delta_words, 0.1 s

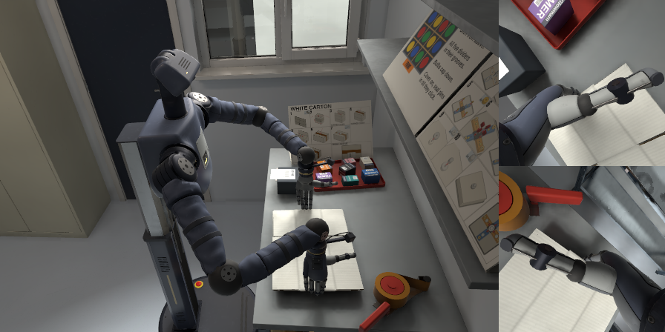R 158 1020 806, 3 83 55, -5 55 -83, 93, tips 122 4 33, 21 111 122, 4 113 123, -13 111 120, -29 103 103. L 178 1038 1162, -4 67 -74, -4 -74 -67, 91, tips 122 -4 33, 21 -110 122, 3 -110 124, -13 -108 121, -29 -103 103. Base. Camera 1095, -4 57 82, 100 8 0

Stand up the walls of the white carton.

R right 1 up 22 away 6 tipaway 2 close 16t500500500i500495502m500490502r500497501l501502499 L down 2 tipnear 2 close 4t500500501i501504502m501503501r500501500l501499499 B500500500
